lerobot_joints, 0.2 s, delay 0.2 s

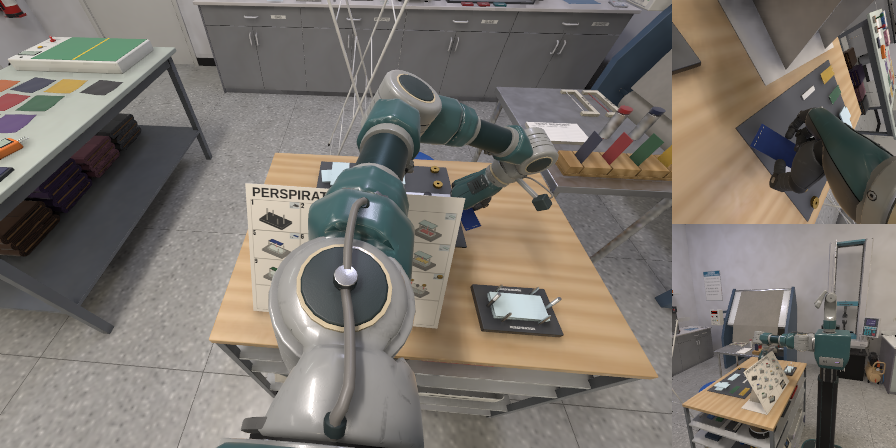R joints 94 99 109 70 95 91 -10, -249 -610 82, -20 -32 -93, 93 22 -28, 22, tips 17 21 107, 17 71 108, 7 44 65, -10 42 57, -22 41 53. Torso joints 723. Base. Head -86 50. Camera 53 -84 640, 5 -64 -77, -100 -7 0
{"j1.pos": 93.9, "j2.pos": 99.3, "j3.pos": 108.6, "j4.pos": 69.9, "j5.pos": 94.6, "j6.pos": 90.7, "j7.pos": -10.4, "grip.pos": 23, "thumb_x.pos": 16.7, "thumb_y.pos": 20.9, "thumb_z.pos": 106.9, "index_x.pos": 17.2, "index_y.pos": 71.0, "index_z.pos": 107.7, "middle_x.pos": 6.7, "middle_y.pos": 44.4, "middle_z.pos": 64.6, "ring_x.pos": -9.8, "ring_y.pos": 42.4, "ring_z.pos": 57.3, "little_x.pos": -21.6, "little_y.pos": 40.8, "little_z.pos": 52.6, "t1.pos": 723.0, "forward.pos": 0.0, "left.pos": 0.0, "turn_left.pos": 0.0, "pan.pos": -85.8, "tilt.pos": 50.1}

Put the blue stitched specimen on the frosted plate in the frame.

{"j1.pos": 91.4, "j2.pos": 100.9, "j3.pos": 108.3, "j4.pos": 83.2, "j5.pos": 105.1, "j6.pos": 92.2, "j7.pos": -11.6, "grip.pos": 7, "thumb_x.pos": 16.5, "thumb_y.pos": 23.7, "thumb_z.pos": 105.5, "index_x.pos": 17.9, "index_y.pos": 65.5, "index_z.pos": 105.8, "middle_x.pos": 6.7, "middle_y.pos": 44.5, "middle_z.pos": 64.7, "ring_x.pos": -9.9, "ring_y.pos": 42.7, "ring_z.pos": 57.1, "little_x.pos": -21.3, "little_y.pos": 40.8, "little_z.pos": 52.5, "t1.pos": 723.0, "forward.pos": -0.1, "left.pos": 0.0, "turn_left.pos": 0.0, "pan.pos": -85.7, "tilt.pos": 50.1}
